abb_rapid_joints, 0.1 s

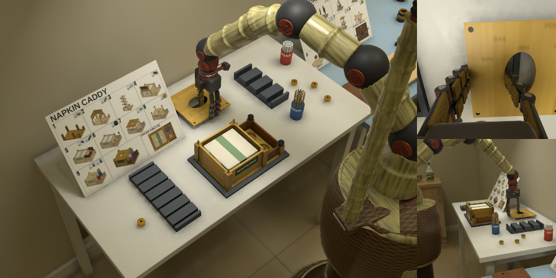R joints -27 50 17 69 0 43 -80, 670 328 34, 1 0 -100, 95 30 1, 59. Torso joints 287. Base. Camera -622 863 1447, 61 -25 -75, -38 -92 0
MoveAbsJ [-27.2,50.4,17.0,69.1,-0.3,42.6,-80.0], vmax, fine, tool0;
g_MoveTo 59.4;
Set_torso [286.7];
Set_base [0.0,0.0,0.0];

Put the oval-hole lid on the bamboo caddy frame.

MoveAbsJ [-27.2,48.3,16.8,70.2,-0.5,43.7,-79.8], vmax, fine, tool0;
g_MoveTo 50.1;
